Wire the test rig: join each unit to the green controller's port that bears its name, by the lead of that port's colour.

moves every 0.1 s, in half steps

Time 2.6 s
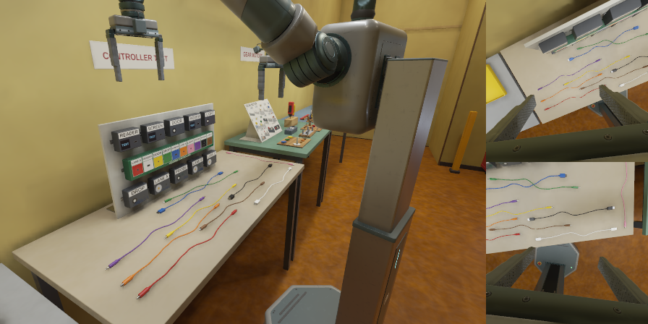C520 R533525539500600500571500571128e588469602 L418503463500600500571500571128e462425389

R504498500 L504498500
B502502505
B507506519
B514512537
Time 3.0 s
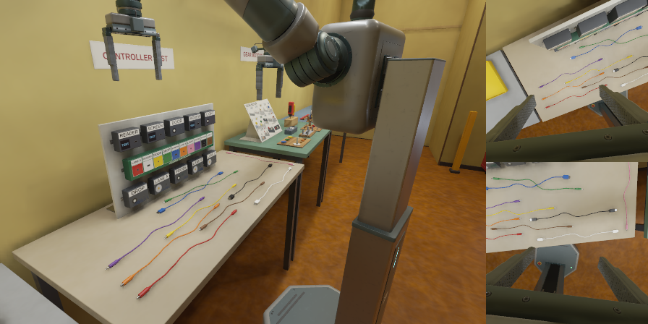C520 R528525537499600500568500574128e582469602 L417503456500600500568501573128e461425386

R494500497 B519517551
B522521559
B523521560
B521519554
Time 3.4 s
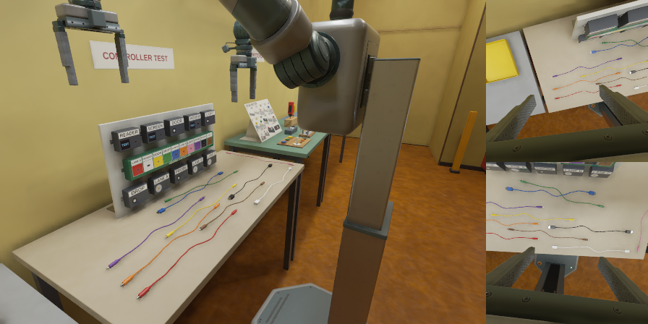C520 R502526525500600500556500583128e544469597 L404504428501600500556500583128e462425365

B515514542
B508508526
L517488508
hold
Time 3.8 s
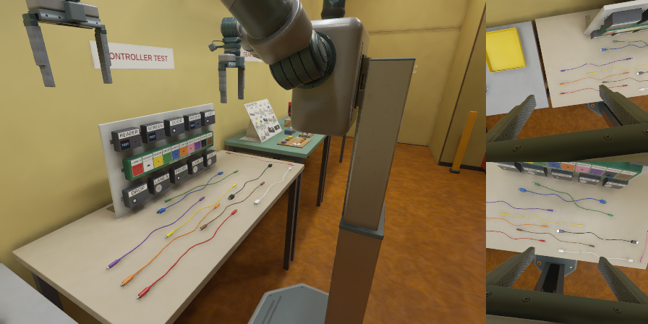C520 R491525516500600501548499588128e526469593 L402503411500600500548500588128e464425352

hold
hold
hold
hold
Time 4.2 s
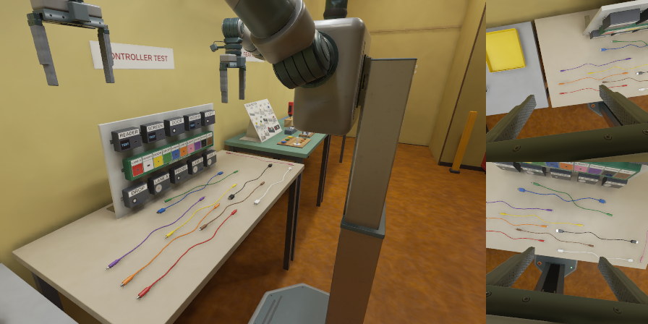C520 R490525517500600500548500588128e526469592 L402504412500600500548500587128e464425354

hold
hold
hold
hold
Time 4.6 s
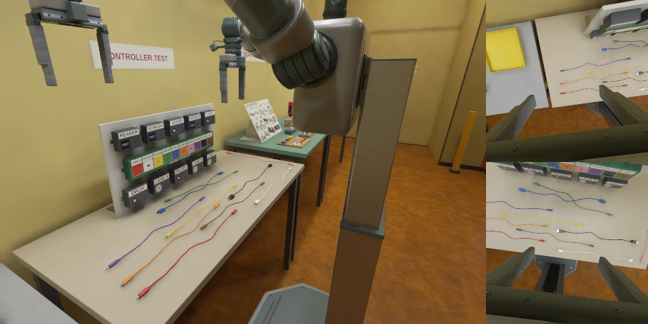C520 R491525516500600500548500588128e526469592 L402503412500600500548500587128e464425353

hold
hold
hold
E495497
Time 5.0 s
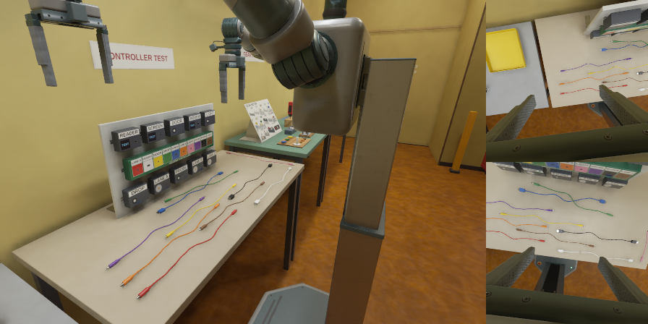C520 R490525516500600500548500588128e526469592 L402504412500600500548500587128e464425353

E477486
E455472
L505496503 E444464
E454471
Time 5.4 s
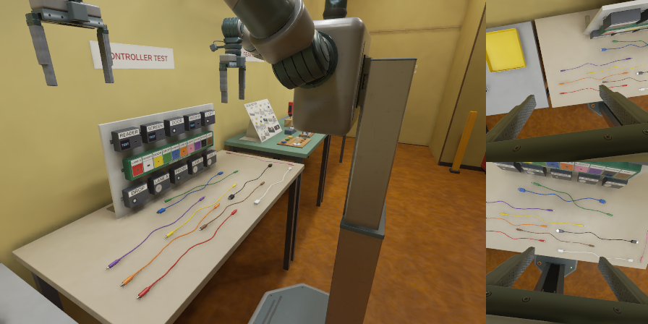C520 R491525517500600500548500588128e526469592 L402503412500600500548500587128e464425353

hold
hold
hold
hold
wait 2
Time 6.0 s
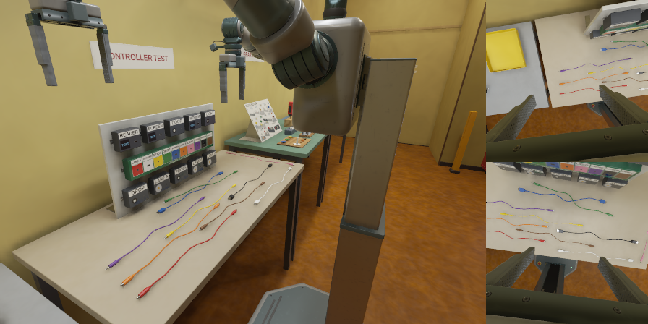C520 R491525516500600500548500588128e526469592 L402503412500600500548500587128e464425353

hold
R503504501 L503502501
R503516501e500520500 L503514501e494518506
R503532501e500536500 L504532500e494534506
R504548503e500552500 L505548502e494548506
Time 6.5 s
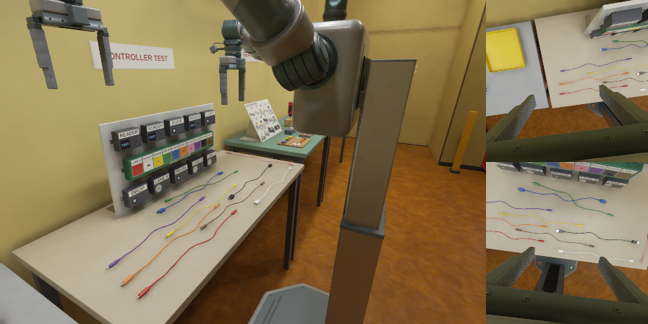C520 R491528516500600500548500588128e526472592 L402506412500600500548500587128e463427353

R503558501e499560503 L504558503e494554506
R503560501e499562503 L503560501e494556506
R504556500e500558500 L503554501e494556506
R504550500e500556500 L504550500e496554505
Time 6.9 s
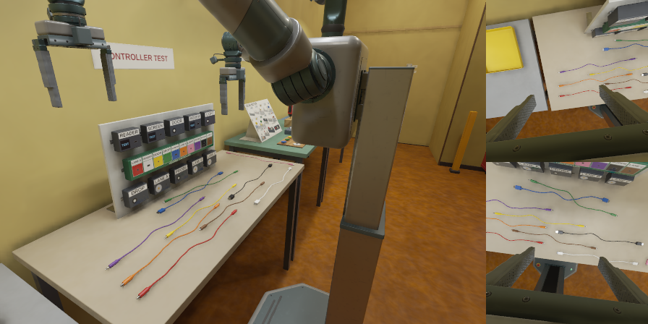C520 R490538517500600500548500588128e526481593 L402516412500600500548500587128e463437353

R504550500e500554500 L504548500e496554505
R503550501e500556500 L504550500e496554505
R503552501e500556500 L503550501e495554507
R503552501e500556500 L504550503e495554507
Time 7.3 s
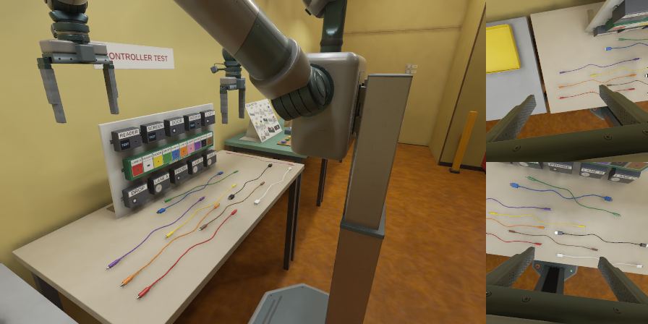C520 R491546516500600500548500588128e526490593 L402524412500600500548500587128e463446353

R503546501e500552500 L504544503e497552506
R504534503e502542499 L505532502e499544507
hold
hold
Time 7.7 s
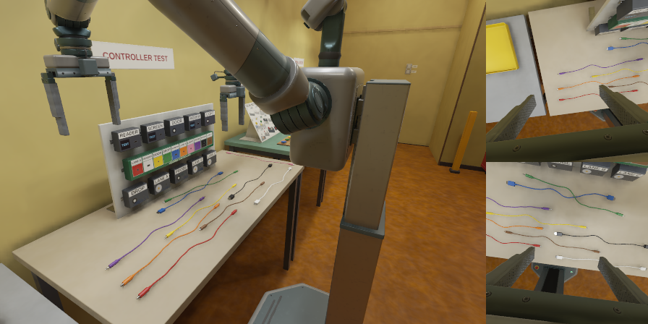C520 R491554517500600500548500588128e526497592 L402532412500600500548500587128e464453353

hold
R504500500
hold
hold
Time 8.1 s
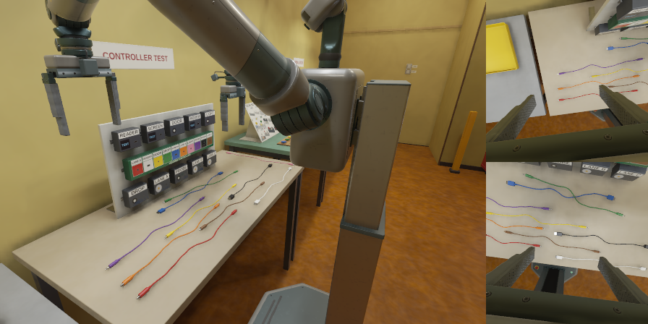C520 R491554517500600500548500588128e526497592 L402532412500600500548500587128e464453353

hold
R502500499 L503498501
R494500497500496504500e500494500
R478504494502488512500e497486495
R461506487504478520500e494474489
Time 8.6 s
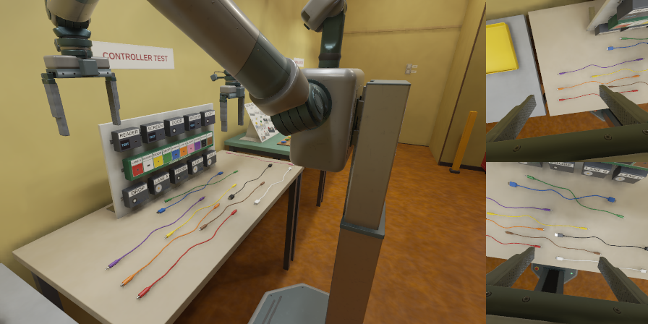C520 R489554516498600500546501589128e526496592 L402532412500600500548500587128e464453353

R445508482506468528500e496456484
R428504478508458536500e497442479
R416502475514446542500e498432476
R408496473519434547500e501420468
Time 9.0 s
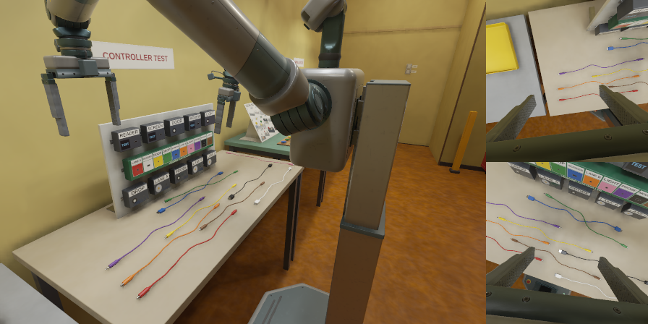C520 R477555513479598503525502597128e525487588 L402532412500600500548500587128e464453353

R404490470525422550500e505412463
R408482468531412552500e512404459
R416476466539404551500e514402456
R431472465545398548500e521398450
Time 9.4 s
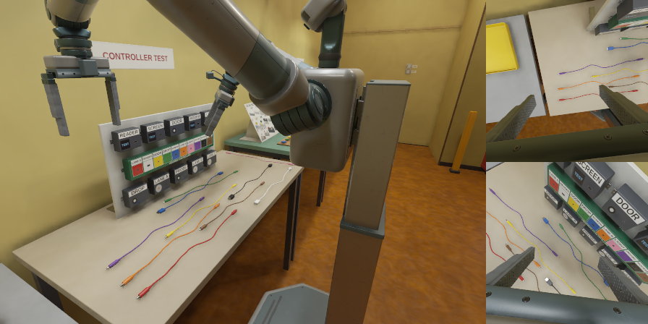C520 R461553507451587501478486596128e526471581 L402532412500600500548500587128e464453354

R450474466552394545500e526398447
R471476468556392540500e534400445
R492482473559392534500e536404444
R512490480560398526500e538412445
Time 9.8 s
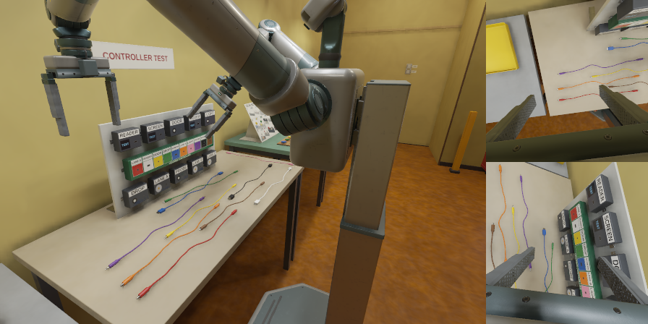C520 R454550502433574490435449557128e531454572 L402532412500600500548500587128e464453354

R526498490558406518500e539420447
R538504499553414514500e539430451
R545506507549424510500e537438455
R547508511542436506500e533448459
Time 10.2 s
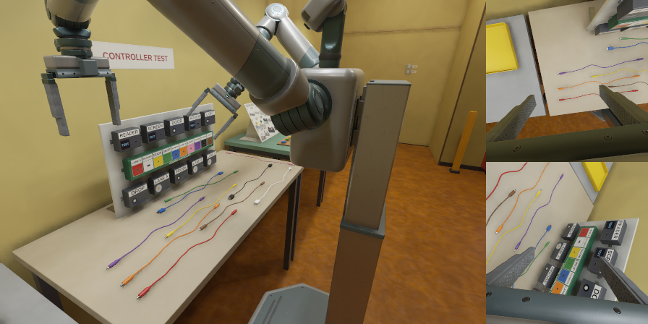C520 R458550500435573478426433498128e538441564 L402532412500600500548500587128e464453354

R542510514533450502500e526460465
R534508513523464501500
R524504510516478500500
hold
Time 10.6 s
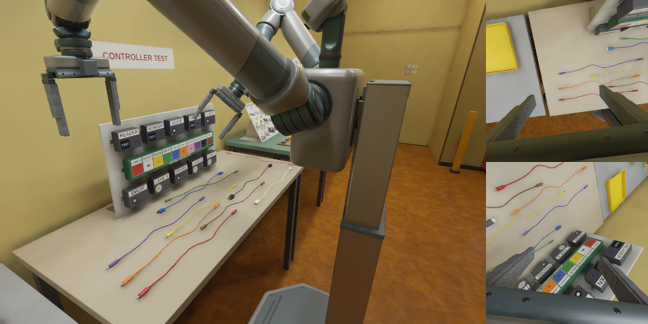C520 R464552502440576475431435469128e543435559 L402532412500600500548500587128e464453354

hold
hold
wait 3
R505498502
hold
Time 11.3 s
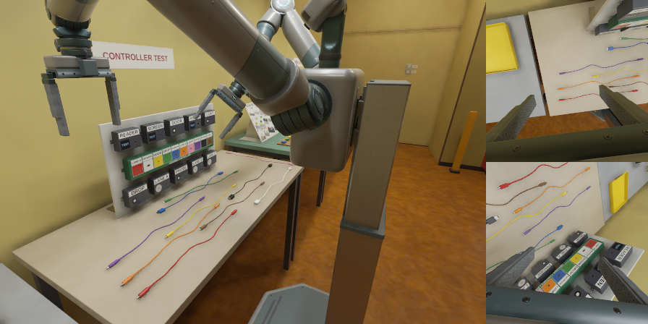C520 R465552503440576475431435467128e543435558 L402532412500600500548500587128e464453354

hold
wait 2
R504496498500496500500
R500492488504488503500
R498488476507476505500
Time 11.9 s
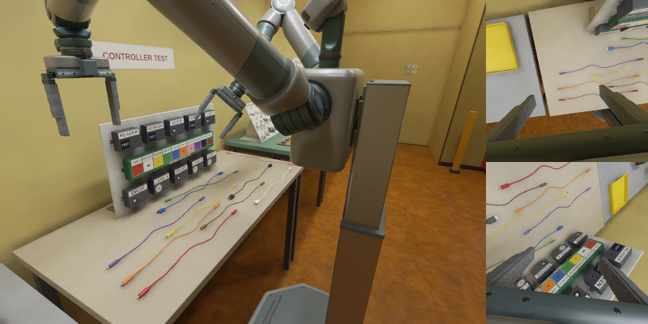C520 R465551502440576474432435465128e543434558 L402532412500600500548500587128e464453354

R497486461512462509500
R499482448517448514500
R500480438522436520500
R506478431529422523500
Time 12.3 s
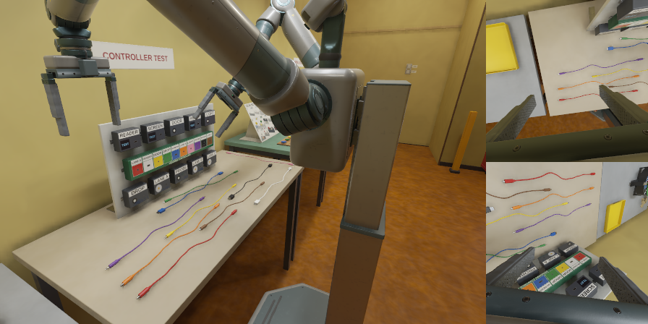C520 R464549494443575466449435443128e542434556 L402532412500600500548500587128e464453354

R513480429532412526500
R519484430538402527500
R527490437544394531500
R531496449550390532500
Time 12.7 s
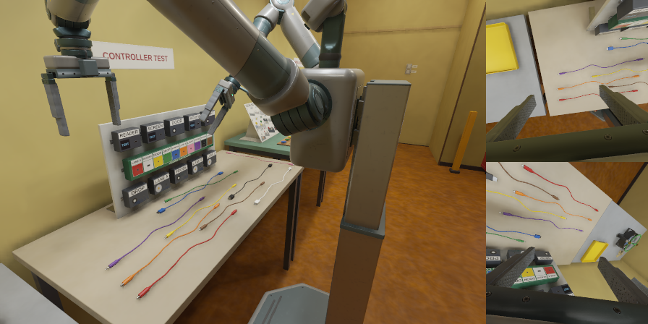C520 R466546482455576453500448415128e540433552 L402532412500600500548500587128e464453354

R533502464555386534500
R531508481558384535500
R525512500559384534500e481502478
R518514520563386532500e481504481
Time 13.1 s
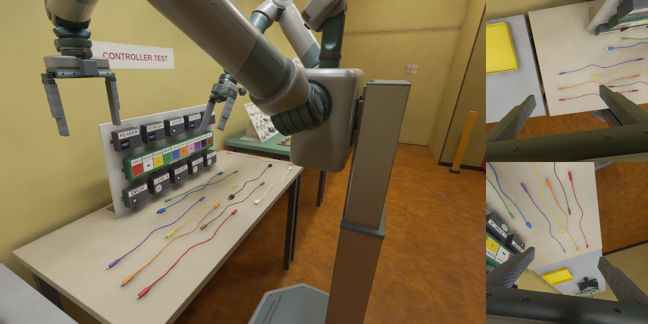C520 R471547477471584455564483425128e538431546 L402532412500600500548500587128e464453354

R506512536564390529500
R493508549565398528500
R483502557564406525500
R475496559563414523500e486500474
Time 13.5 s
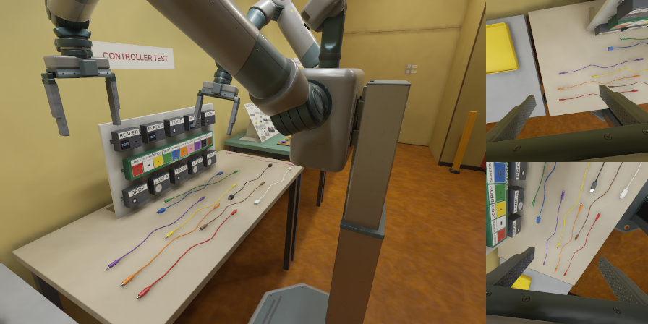C520 R470549484479594474596516478128e536431542 L402532412500600500548500587128e464453354

R469488560558424518500
R464484556553434517500
R466482550546446514500e487500480
R470480541538456511500e489500483
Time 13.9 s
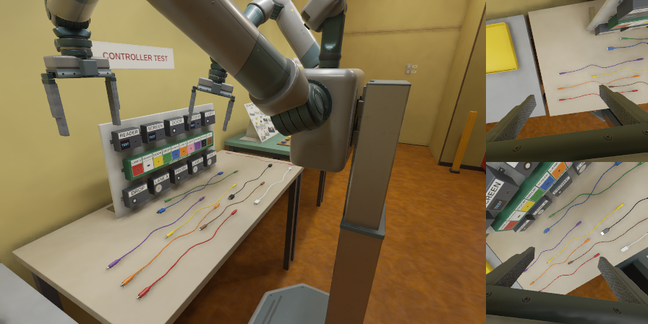C520 R464547494475597496593525525128e535431539 L402532412500600500548500587128e464453354

R476482531530468509500e491502487
R485486522521478505500
R493492513
R499496507505496502500
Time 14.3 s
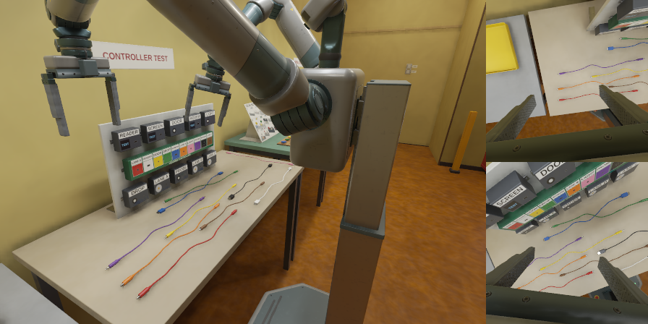C520 R461545498472596505587523543128e534431538 L402532412500600500548500587128e464453354

hold
hold
hold
hold
L502498499499504503500
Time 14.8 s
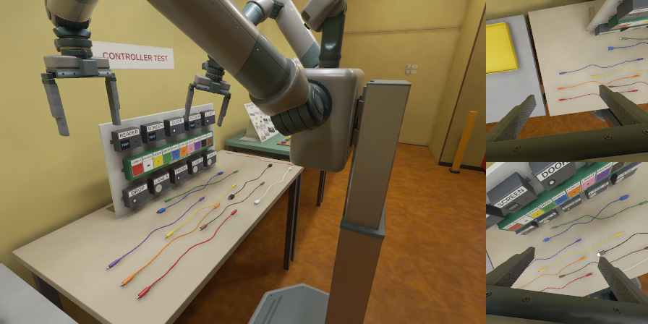C520 R460545498472596506587523544128e534430537 L402532412500600500548500587128e464453354

L494498494498510508500
L485498490494522515500e505496497
L475498484492534523500e511492496
R504498500 L469494481489546529500e519486492
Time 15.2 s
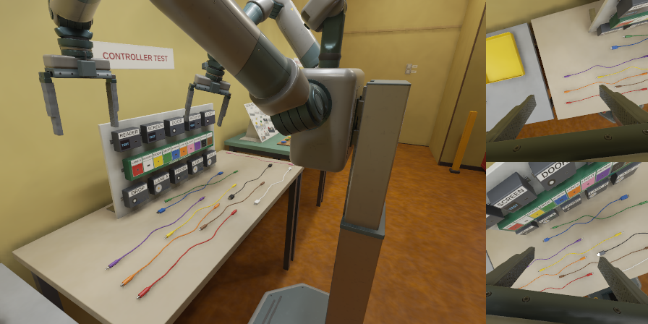C520 R460545498472596506587523544128e534430537 L399532410493600498557506582128e465453353

L461490478483558536500e525486487
L455484481479570541500e530484484
L452478483473582547500e535484481
L454470491467592548500e538482477
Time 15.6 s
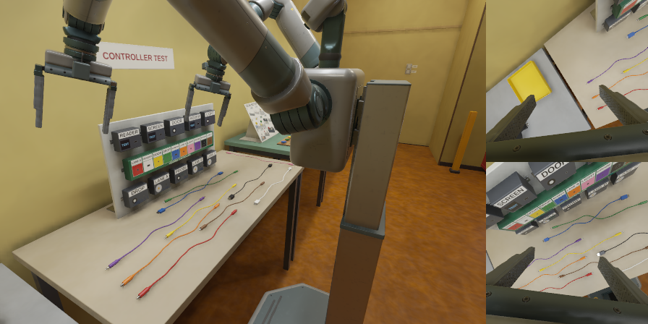C520 R461545498472596506587523544128e534430537 L391530407469595495580529552128e470450350

L459462504462600551500e543482474
L470458516457606551500e545486471
L480468527460606552500e543502458
L492500536473600547500e533532436
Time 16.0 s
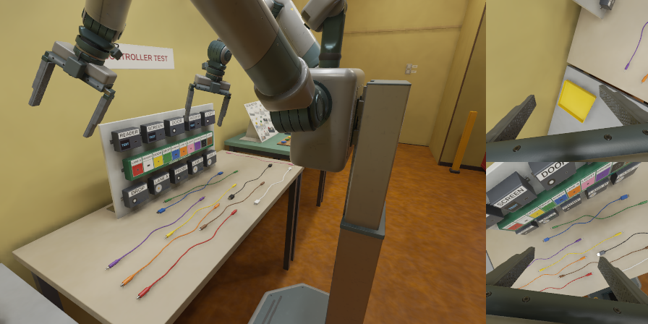C520 R461545498472596506587523544128e534430537 L385524408441581502580559491128e478447344

L506536545495586537500e518568420
L520562553511576528500e507592412
L538568566520568523500e500604416
L554562578523564522500e495606428
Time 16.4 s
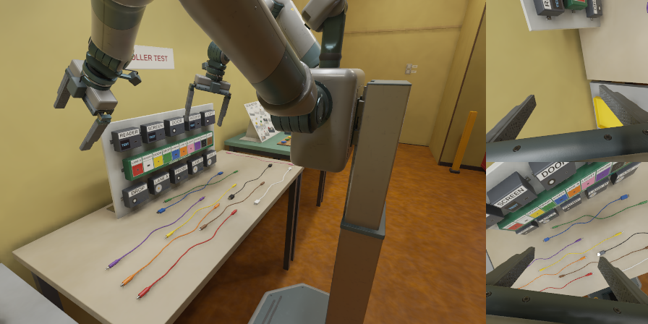C520 R461545498472596506587523544128e534430537 L386531415434569529557572460128e481460330

L569550585525560521500e496602438
L577540583524556519500e495594450
L579530578520550516500e493582463
L573520567518542513500e494568472
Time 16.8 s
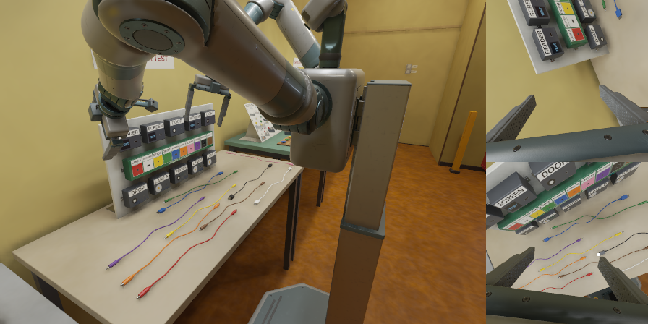C520 R461545498472596506587523544128e534430537 L397540428442555560533583455128e480477320

L562512555516534512500e494552481
L549508539511524508500e494534489
L531502524507514505500e495518496
Le497506499
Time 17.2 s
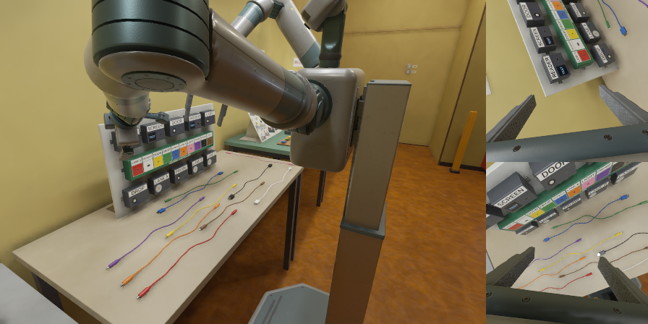C520 R460545498472596506587523544128e534430537 L406543437451546574519588457128e480485317

hold
hold
hold
hold
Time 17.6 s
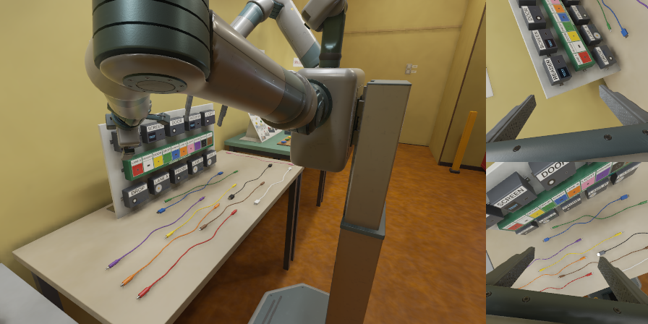C520 R461545498472596506587523544128e534430537 L407543438452545575518589458128e480485317

hold
L505496502
L507496501
hold
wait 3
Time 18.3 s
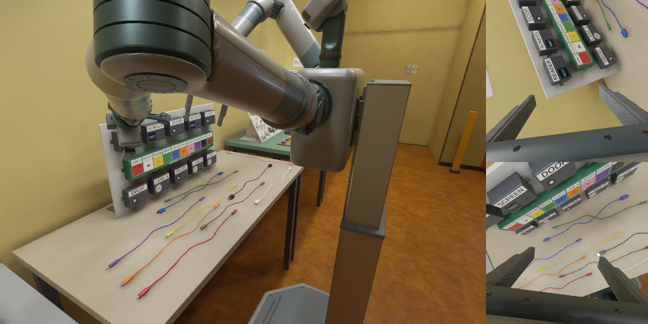C520 R461545498472596506587523544128e534430537 L408543438452545575518589458128e480485317

hold
L503496501499502503500
L502494499498504505500
L501492497499504510500
L498488496499506514500
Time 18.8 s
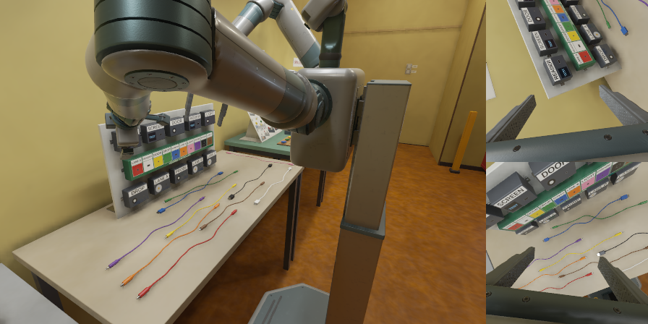C520 R461545498472596506587523544128e534430537 L407542438452544576514589457128e480485317

L497486495496508518500
L494484494496508523500
L496484493494510526500
L494480494494512531500
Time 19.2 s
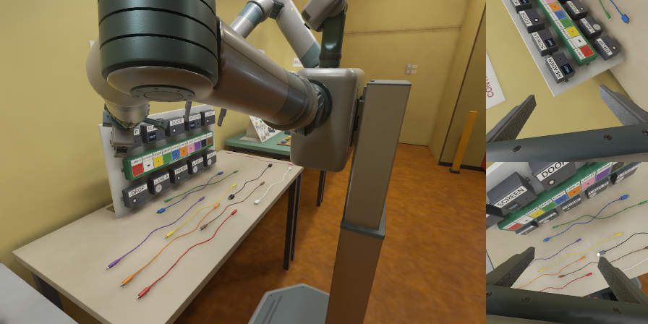C520 R461545498472596506587523544128e534430537 L406540437451540577502589455128e482487315

L494480494491514534500
L494480494491514537500
L497480495491516542500
L498480496490516544500
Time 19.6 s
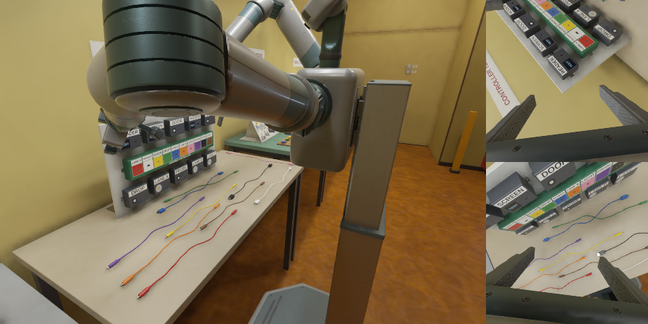C520 R461545498472596506587523544128e534430537 L404537435450532580476584451128e483491313

L499480498489518547500
L501480502487520551500
L505482504485520552500
L507484508484522554500
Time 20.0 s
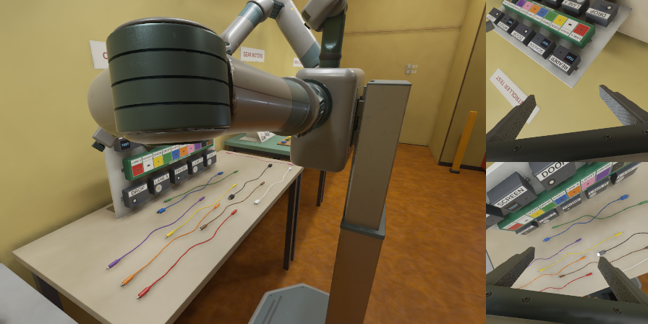C520 R461545498472596506587523544128e534430537 L404534435451524584447568450128e484498311

L508486511483522557500
L510488515483522560500
L515490519482524562500
L517492523480524563500
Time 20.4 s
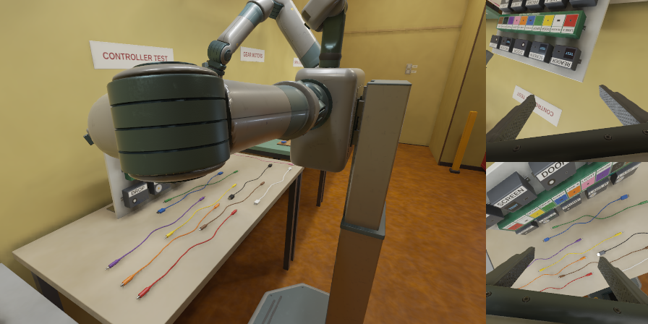C520 R461545498472596506587523544128e534430537 L405532438456516588421539453128e484506310

L520496528478526564500
L522498531477526567500
L523502533477526567500
L525504534477526567500
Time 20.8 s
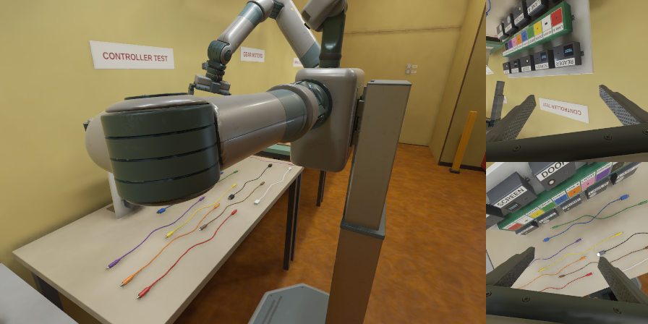C520 R461545498472596506587523544128e534430537 L408532443464512593407499464128e481512311

L527508537477526567500
L528510539477526570500
L528512539477528570500
L527512537476528568500
